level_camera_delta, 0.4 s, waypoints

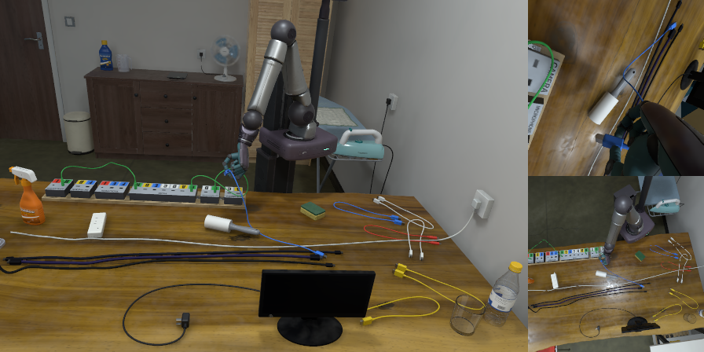R -102 689 1430, -79 60 -15, 58 64 -51, 2, tips 17 34 107, 18 58 109, 6 45 63, -10 43 56, -22 42 51. Base. Camera 1647, 3 43 90, 100 -7 0

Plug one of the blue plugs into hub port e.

R409512520460543497498t504523486i505478484m500500500r500500500l501500500
